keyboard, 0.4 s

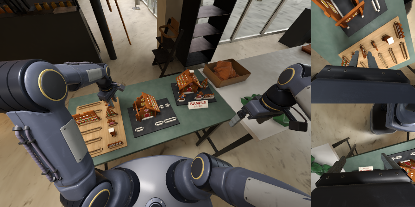R 362 419 215, 0 100 0, -99 0 -12, 110. L -249 551 412, -2 100 -1, -33 -2 -95, 26. Base. Camera 1538, 0 81 59, 100 0 0

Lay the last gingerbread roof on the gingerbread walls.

L> a49 f6 s4 k1 q12 j11
